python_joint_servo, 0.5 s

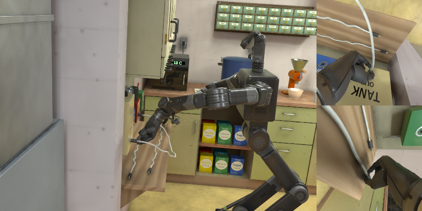R joints 52 55 -77 86 9 -66 44, 527 -468 17, -1 -68 -73, 100 -2 0, 5, tips 15 33 124, 16 60 126, 7 45 62, -10 43 56, -22 42 51. L joints 98 46 -113 90 56 -60 -65, 609 348 172, 69 64 -35, 0 48 88, 7, tips 15 -31 124, 16 -62 125, 7 -44 74, -10 -40 66, -21 -39 59. Torso joints 298. Base. Camera 457 2012 794, 4 -97 -25, -100 -6 6
right.servo_j([0.907, 0.958, -1.346, 1.503, 0.158, -1.161, 0.760])
right.gripper.move(0.005)
right.move_thumb(0.015, 0.033, 0.124)
right.move_index(0.016, 0.060, 0.126)
right.move_middle(0.007, 0.045, 0.062)
right.move_ring(-0.010, 0.043, 0.056)
right.move_little(-0.022, 0.042, 0.051)
left.servo_j([1.704, 0.803, -1.967, 1.577, 0.973, -1.052, -1.138])
left.gripper.move(0.007)
left.move_thumb(0.015, -0.031, 0.124)
left.move_index(0.016, -0.062, 0.125)
left.move_middle(0.007, -0.044, 0.074)
left.move_ring(-0.010, -0.040, 0.066)
left.move_little(-0.021, -0.039, 0.059)
torso.move(0.298)
base.move(0.000, 0.000, 0.000)

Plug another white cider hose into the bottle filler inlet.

right.gripper.move(0.000)
right.move_thumb(0.016, 0.048, 0.119)
right.move_index(0.018, 0.046, 0.120)
right.move_ring(-0.011, 0.044, 0.055)
left.servo_j([1.699, 0.801, -1.966, 1.566, 0.974, -1.046, -1.143])
left.gripper.move(0.000)
left.move_thumb(0.016, -0.047, 0.120)
left.move_index(0.018, -0.045, 0.120)
left.move_middle(0.007, -0.044, 0.072)
left.move_ring(-0.010, -0.040, 0.064)
left.move_little(-0.021, -0.039, 0.057)
